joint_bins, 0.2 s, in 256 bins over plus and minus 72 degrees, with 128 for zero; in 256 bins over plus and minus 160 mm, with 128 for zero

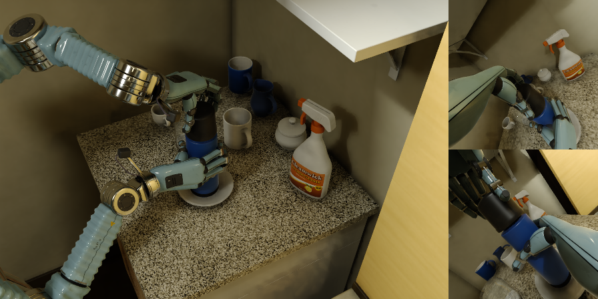R joints 26 9 -17 105 -13 -40 106, 653 -21 138, 50 85 -18, 86 -50 4, 67, tips 16 43 128, 25 125 128, 7 127 127, -11 133 123, -27 151 107. L joints 109 24 -76 71 57 -96 91, 644 -47 257, 0 0 -100, -91 -42 0, 72, tips 16 -47 129, 25 -135 128, 6 -136 128, -12 -131 122, -27 -134 106. Torso joints 406. Camera 330 -799 956, 32 63 -70, 89 -46 -1

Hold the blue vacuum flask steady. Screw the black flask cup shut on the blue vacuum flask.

128 128 128 128 128 128 128 122 128 128 128 128 128 128 128 128 128 128 128 128 128 128 128 120 146 134 148 129 152 102 136 128 128 128 128 128 128 128 128 128 128 128 128 128 128 128 128
